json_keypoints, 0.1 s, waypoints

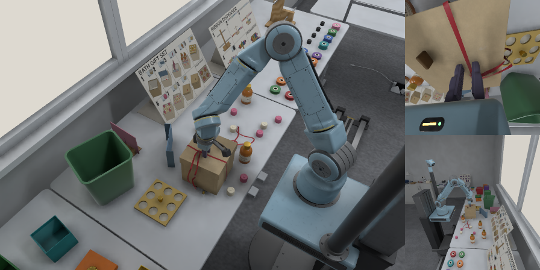R 457 123 175, 1 -1 -100, -8 100 -1, 16. Base. Camera 101 717 1093, 34 -55 -76, -85 -53 1
{"arm": {"points": [456.1, 123.7, 294.9, 458.5, 104.9, 175.0, 455.5, 140.9, 174.7]}, "base": [0.0, 0.0, 0.000]}

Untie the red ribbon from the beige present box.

{"arm": {"points": [456.6, 123.2, 294.2, 458.0, 112.8, 174.3, 456.5, 132.9, 174.2]}}
